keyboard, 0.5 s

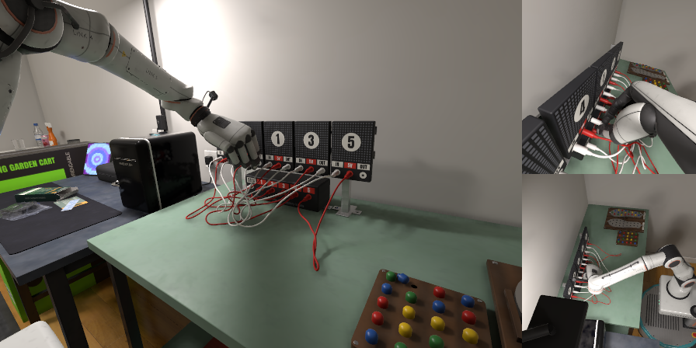R -44 191 755, 27 91 31, 81 -4 -58, 0, tips 30 52 178, 28 74 176, 9 62 105, -14 57 94, -30 56 85. Base. Camera 1097, -2 28 96, 100 6 0

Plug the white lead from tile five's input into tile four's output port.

> d3 w3 thumb 0 -3 2
